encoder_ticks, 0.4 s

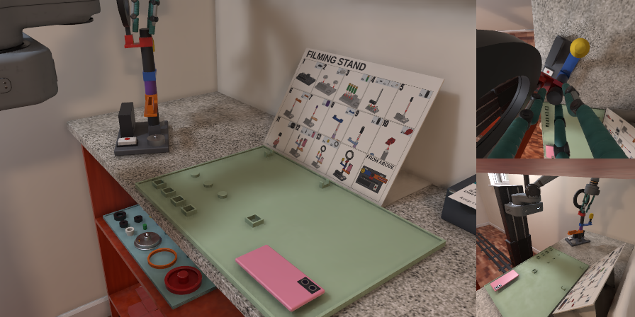R joints -8 -37 46 61 -26 101 59, 488 327 1205, -20 -7 -98, 72 67 -20, 38. Torso joints 980. Camera -2 -810 1386, 52 74 -43, 82 -57 -1
1960,1631,2575,2745,1756,3194,2724,38,980

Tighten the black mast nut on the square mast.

1953,1637,2579,2738,1748,3202,2700,26,980
